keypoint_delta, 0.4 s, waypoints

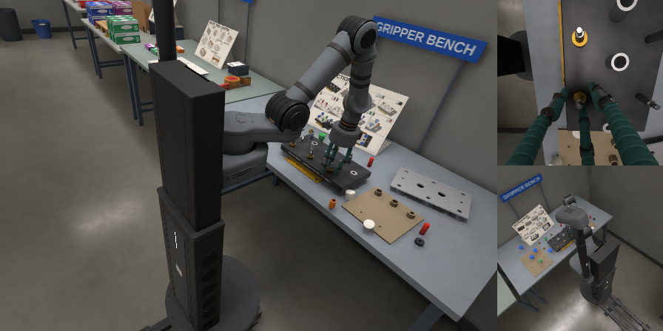R 386 683 941, -5 100 4, 19 -3 98, 49. Base. Camera 748, 5 59 80, 100 -8 0

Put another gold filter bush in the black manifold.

R498457512503500506500499497 B501500500
